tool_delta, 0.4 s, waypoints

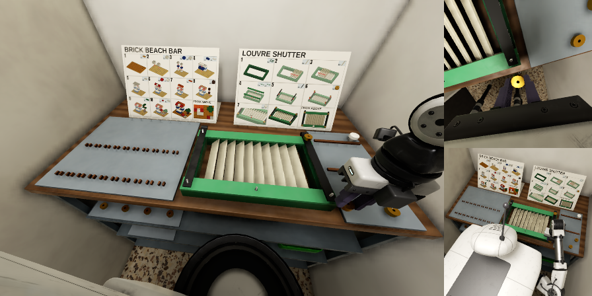R 284 325 147, 1 100 0, 98 -1 -18, 25. Base. Camera 1241, 0 72 70, 100 0 0

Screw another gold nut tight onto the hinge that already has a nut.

R499495501500500498490 B500500500
